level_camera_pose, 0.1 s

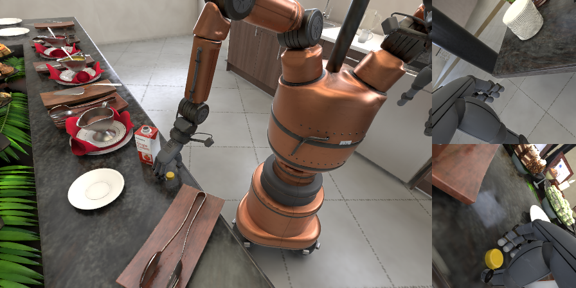R -109 547 489, 0 100 0, -71 0 -70, 41, tips 13 13 105, 18 66 105, 4 66 105, -11 66 102. L 382 206 353, 0 100 0, 10 0 100, 81, tips 13 10 103, 18 -89 104, 3 -89 105, -11 -90 102. Camera 564, 4 65 76, 100 -6 0
R473637372500600500429500430041t500500500i500500500m500500500r500500500 L596551338500600500510500600081t500500500i500500500m500500500r500500500

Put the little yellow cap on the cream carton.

R473637372500600500429500430040 L595551338
